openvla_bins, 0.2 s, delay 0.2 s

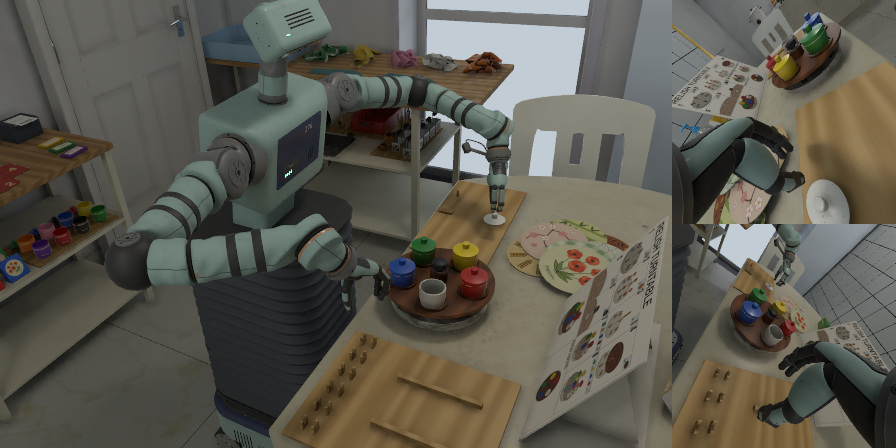R 53 141 1078, 7 84 53, 86 -32 40, 52, tips 13 7 105, 20 72 105, 5 72 105. L 419 -52 1534, 7 85 53, 2 -53 85, 28, tips 13 -19 105, 20 -59 106, 5 -59 105. Base. Camera 1637, -7 -84 -53

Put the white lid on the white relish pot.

128 128 128 128 128 128 164 128 128 128 128 128 128 128 128 128 130 132 136 130 127 128 88 128 128 128 128 128 128 128 128 128 128 128 128
